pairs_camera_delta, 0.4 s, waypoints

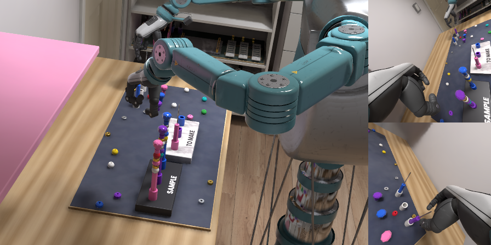R -126 -216 2008, -11 88 46, -92 9 -39, 16, tips 15 25 124, 15 68 125, 7 44 74. L -102 -24 1461, -10 87 49, 68 42 -60, 16, tips 17 -25 106, 17 -69 107, 6 -44 74. Base. Camera 939, 10 -87 -49

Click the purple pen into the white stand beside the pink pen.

R: position x=-5 y=+42 z=+22 rotation rx=+0.1 ry=+0.0 rz=+0.1 grip=+1 thumb thumb_x=+0 thumb_y=+0 thumb_z=+0 index index_x=+0 index_y=+0 index_z=+0 middle middle_x=+0 middle_y=+0 middle_z=+0 | L: position x=+0 y=+0 z=+0 grip=+1 thumb thumb_x=+0 thumb_y=+0 thumb_z=+1 index index_x=+0 index_y=+1 index_z=+1 middle middle_x=+0 middle_y=+0 middle_z=+0 | base forward=+0 left=+0 turn_left=+0.0
